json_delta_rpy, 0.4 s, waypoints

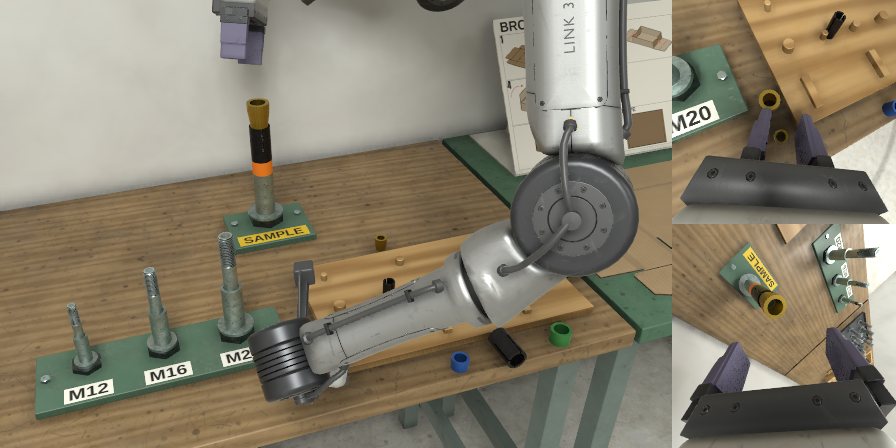R 480 -1 301, -8 41 -91, -25 87 41, 94. L 213 311 35, 12 -73 -67, -99 -16 0, 32. Base. Camera -68 915 672, 33 -77 -55, -92 -39 -1

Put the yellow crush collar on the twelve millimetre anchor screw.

{"right": {"position": {"x": 0.0, "y": 0.1, "z": 0.0}}, "left": {"position": {"x": 0.0, "y": 0.4, "z": -10.1}, "rotation": {"roll": 0.1, "pitch": 0.0, "yaw": 0.0}}}
